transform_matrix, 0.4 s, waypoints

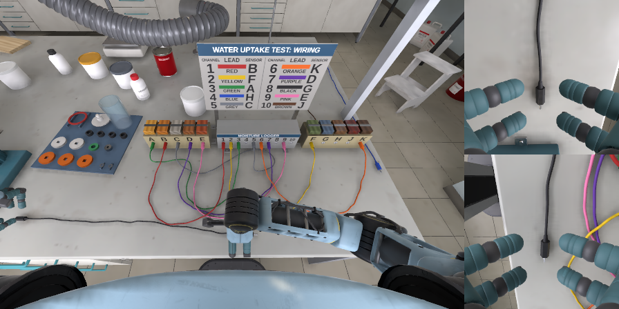R 233 -12 63, 0 -1 -100, 100 0 0, 29, tips 19 -23 109, 19 22 109, -19 23 109, -19 -22 109. L 284 679 58, -1 0 -100, -100 2 1, 28, tips 19 22 109, 19 -22 109, -19 -22 109, -19 22 109. Base. Head 0 56. Camera 123 11 644, 56 -1 -83, 0 -100 1
right matrix: -0.001 1.000 0.002 0.233 1.000 0.002 -0.008 -0.012 -0.008 0.002 -1.000 0.063; gripper: 0.029; thumb: 0.019 -0.023 0.109; index: 0.019 0.022 0.109; middle: -0.019 0.023 0.109; ring: -0.019 -0.022 0.109
left matrix: -0.023 -1.000 -0.005 0.284 -1.000 0.023 -0.003 0.679 0.003 0.005 -1.000 0.058; gripper: 0.028; thumb: 0.019 0.022 0.109; index: 0.019 -0.022 0.109; middle: -0.019 -0.022 0.109; ring: -0.019 0.022 0.109
base: 0.000 0.000 0.000
head: 0.001 0.981

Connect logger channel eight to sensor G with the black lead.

right matrix: -0.002 1.000 0.001 0.234 1.000 0.002 -0.002 -0.016 -0.002 0.001 -1.000 0.062; thumb: 0.019 -0.022 0.109; middle: -0.019 0.022 0.109
left matrix: -0.023 -1.000 -0.006 0.284 -1.000 0.023 0.002 0.675 -0.002 0.006 -1.000 0.062
base: 0.000 0.001 0.000
head: 0.003 0.979
